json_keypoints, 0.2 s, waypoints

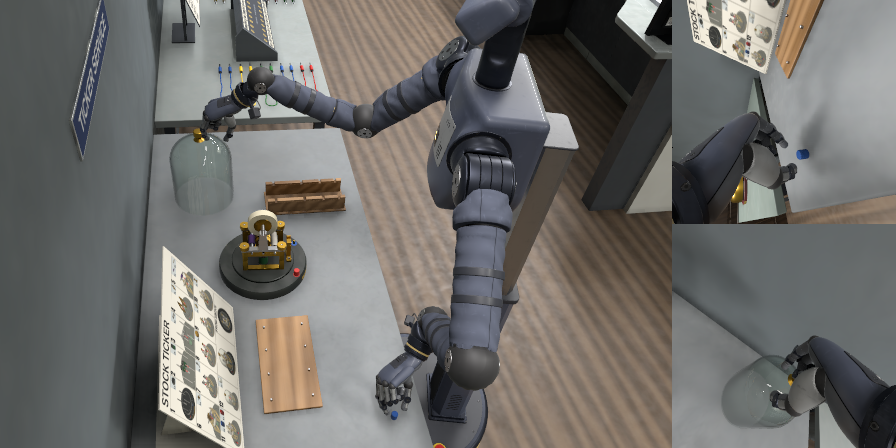R 695 -249 285, 13 -8 -99, 97 22 11, 23, tips 14 20 124, 15 73 126, 7 44 74, -10 40 66, -21 39 60. L 155 392 43, -20 54 -82, -94 -34 0, 15, tips 15 -25 124, 15 -68 126, 6 -43 74, -10 -40 66, -21 -39 60. Base. Camera 346 1100 1311, -1 -72 -70, -99 -7 8
{"right": {"points": [678.7, -239.0, 403.2, 673.9, -253.7, 282.3, 715.7, -244.2, 287.2], "thumb": [14.5, 20.4, 124.0], "index": [14.9, 73.4, 125.5], "middle": [6.5, 43.7, 74.2], "ring": [-9.7, 40.2, 65.7], "little": [-21.3, 38.9, 59.5]}, "left": {"points": [179.2, 327.3, 141.3, 138.8, 386.1, 43.2, 172.0, 398.2, 43.1], "thumb": [14.8, -25.4, 124.3], "index": [15.3, -67.9, 125.8], "middle": [6.4, -43.5, 74.3], "ring": [-9.8, -40.3, 65.9], "little": [-21.4, -39.0, 59.8]}, "base": [0.0, 0.0, 0.000]}

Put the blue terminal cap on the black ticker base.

{"right": {"points": [717.0, -269.3, 404.1, 705.2, -278.6, 283.1, 748.2, -275.1, 286.4], "thumb": [14.6, 20.1, 124.0], "index": [14.8, 72.9, 125.5], "middle": [6.6, 43.9, 73.4], "ring": [-9.8, 40.2, 65.2], "little": [-21.1, 38.9, 59.5]}, "left": {"points": [179.9, 327.4, 140.9, 139.6, 386.2, 42.8, 172.5, 398.2, 42.7], "thumb": [14.9, -25.6, 124.3], "index": [15.2, -67.8, 125.8], "middle": [6.4, -43.5, 74.5], "ring": [-9.9, -41.2, 65.2], "little": [-21.6, -39.1, 59.4]}, "base": [0.1, 0.0, 0.000]}
